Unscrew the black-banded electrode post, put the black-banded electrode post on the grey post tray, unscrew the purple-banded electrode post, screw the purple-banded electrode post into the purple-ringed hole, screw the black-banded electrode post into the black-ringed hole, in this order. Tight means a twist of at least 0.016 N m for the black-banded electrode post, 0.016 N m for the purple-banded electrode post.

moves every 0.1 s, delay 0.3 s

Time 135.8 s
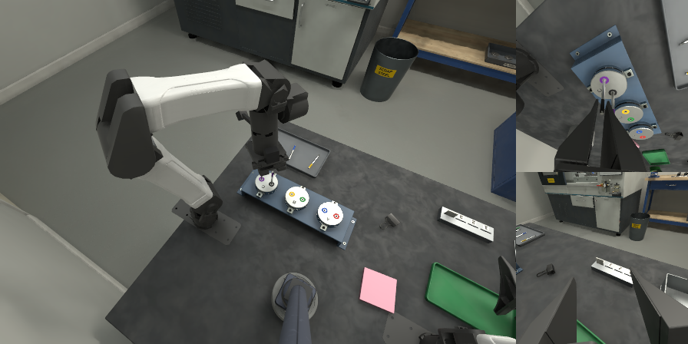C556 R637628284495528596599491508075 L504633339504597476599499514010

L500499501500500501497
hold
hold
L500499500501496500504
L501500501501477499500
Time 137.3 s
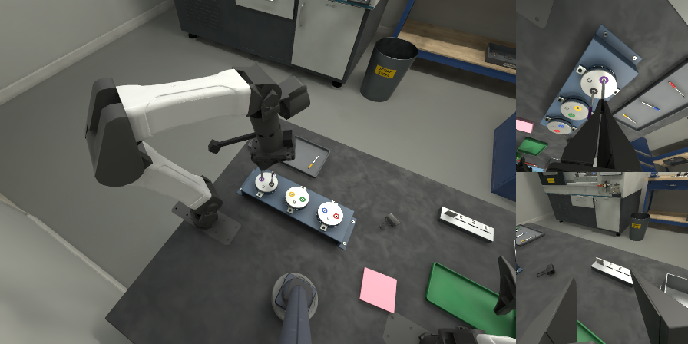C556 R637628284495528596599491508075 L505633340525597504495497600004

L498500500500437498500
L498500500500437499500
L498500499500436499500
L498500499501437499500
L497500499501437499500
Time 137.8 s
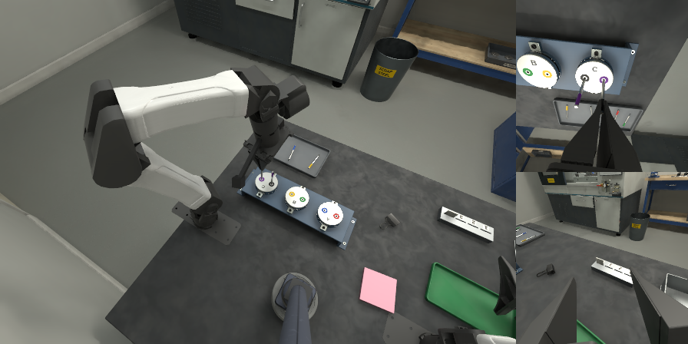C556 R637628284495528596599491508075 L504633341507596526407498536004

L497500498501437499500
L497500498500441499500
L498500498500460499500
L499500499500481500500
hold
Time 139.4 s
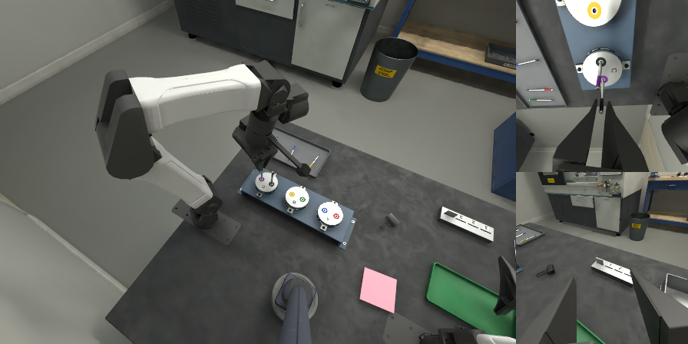C556 R637628284495528596599491508075 L503632340487597520414499448014

L502496498487562502500
L503497499491562503500
L504498500496561502500
L504499499498561501500
L503499498499561501500
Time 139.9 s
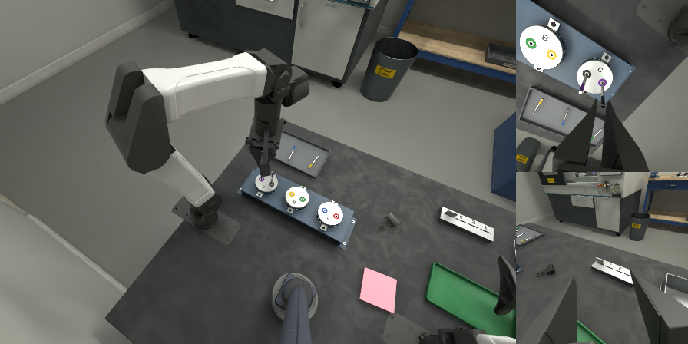C556 R637628284495528596599491508075 L504631341500600503415498553014

L502499498499561501500
L501499497499561501500
L500500497499561501500
L499500497500561501500
L499500497500561501500
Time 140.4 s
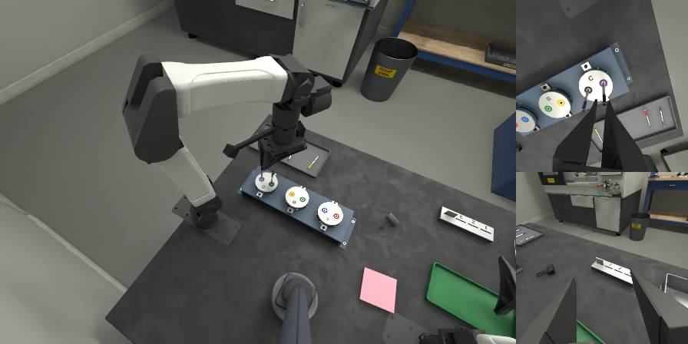C556 R637628284495528596599491508075 L505630340500600502489498599014

L499500497500560501500
L499500498500561501500
L499500498500561501500
L498500499500560502500
L497500500500557502496
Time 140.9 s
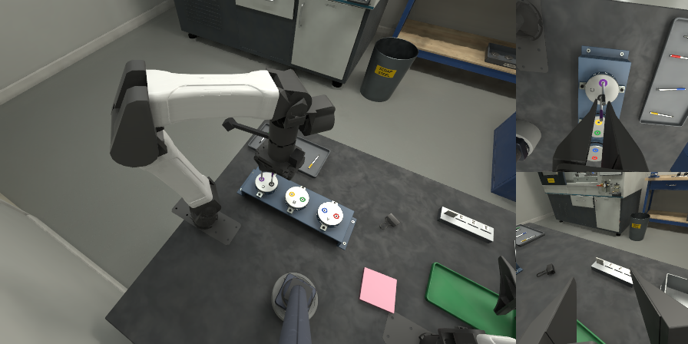C556 R637628284495528596599491508075 L505630339500600502578498563014

L497500499500539501500
L498500499500518501497
hold
L499500500500501500497
hold
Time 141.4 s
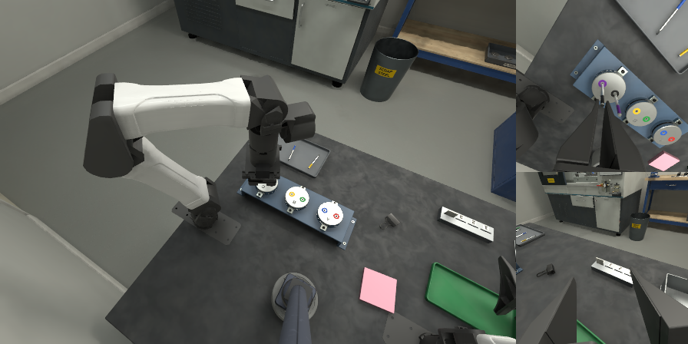C556 R637628284495528596599491508075 L504630339500600502599500485005

L499500500499496500500
L501500500499477500500
L502500500500455499500
L502500501500441499504
L501500502500435499500
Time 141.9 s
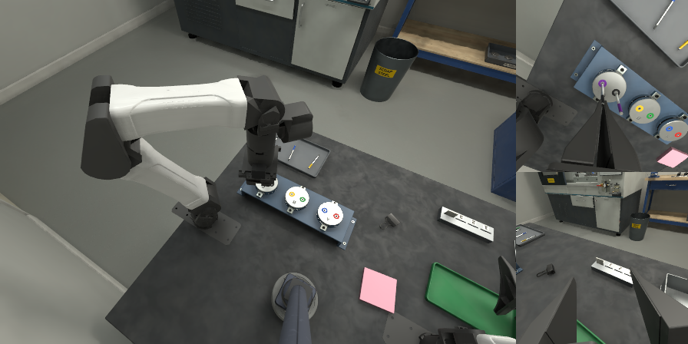C556 R637628284495528596599491508075 L505630339501600501599500488004

L501500502499435499500
L500500502500435499500
L500500502500437499500
L499500502500436499500
L499500502500436499500
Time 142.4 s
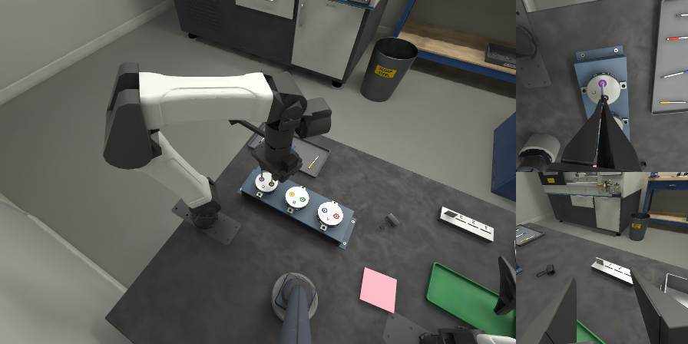C556 R637628284495528596599491508075 L505630340500600502566498575004

L499500502500436500500
L498500501500437500500
L497500500500435500500
L497500500501436499500
L496500500501436499500
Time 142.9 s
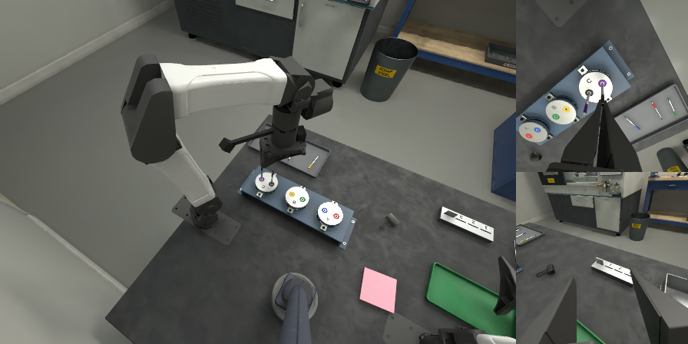C556 R637628284495528596599491508075 L504630341499600502469498595004

L496500499501436499500
L497500499500435499500
L497500499500435499500
L497501499501440500500
L498501499501459500500
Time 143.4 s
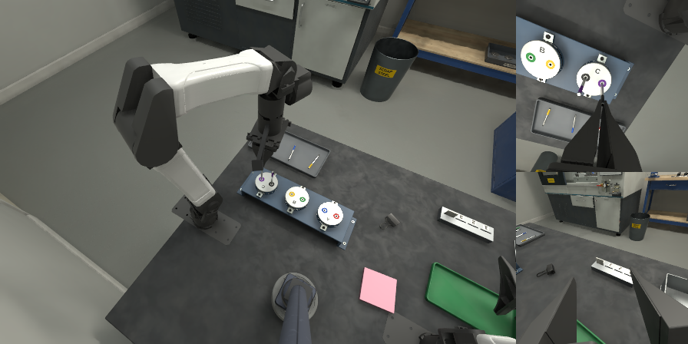C556 R637628284495528596599491508075 L503631341499600502400499510004

hold
hold
hold
L498501500500499501510
hold
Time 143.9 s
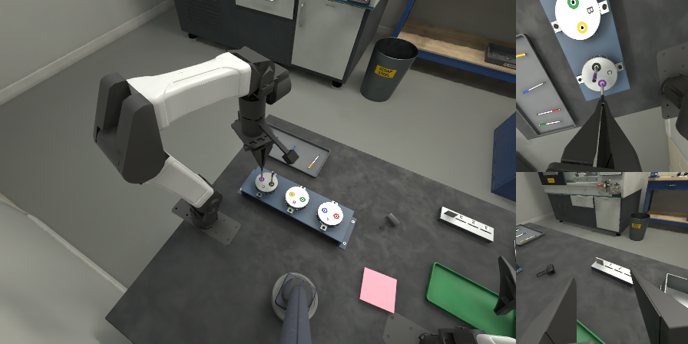C556 R637628284495528596599491508075 L503631340499600502411500455004

L499500500
hold
L500500500500513500500
L502500501500536501500
L504500502500555501500
L504499502500563500500
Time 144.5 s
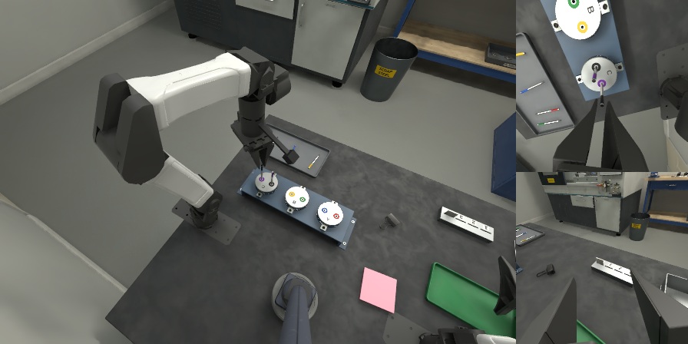C556 R637628284495528596599491508075 L502631340499600502410500456014

L503499501500564500500
L503499501500564500500
L504500501500563501500
L504500501500564501500
L504500500500564501500
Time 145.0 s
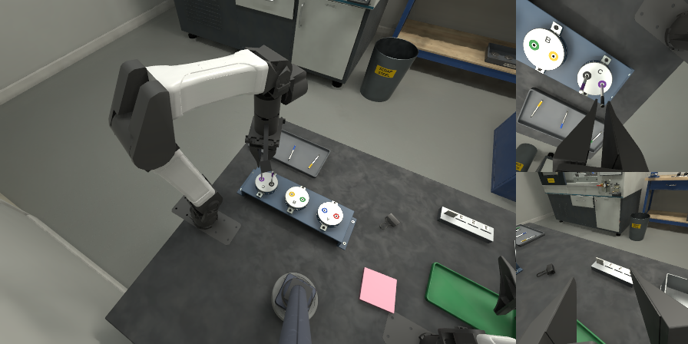C556 R637628284495528596599491508075 L503630340500600502414499552014

L502499499499564501500
L502499498499564501500
L501500497499564501500
L500500497500563501500
L500500498500563501500
